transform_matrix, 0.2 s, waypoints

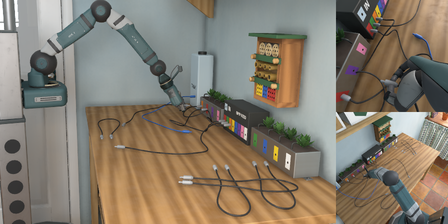R 687 -156 75, 70 39 -60, -15 -74 -65, 0, tips 18 36 106, 18 58 108, 6 45 63. Base. Camera -168 -1844 479, 40 89 -22, 91 -41 2
matrix: 0.702 -0.152 0.695 0.687 -0.546 -0.742 0.389 -0.156 0.457 -0.653 -0.604 0.075; gripper: 0.000; thumb: 0.018 0.036 0.106; index: 0.018 0.058 0.108; middle: 0.006 0.045 0.063
base: 0.000 0.000 0.000

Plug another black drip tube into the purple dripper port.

matrix: 0.709 -0.146 0.690 0.740 -0.540 -0.741 0.399 -0.160 0.453 -0.655 -0.604 0.056; thumb: 0.022 0.061 0.088; index: 0.024 0.034 0.090; middle: 0.006 0.045 0.064
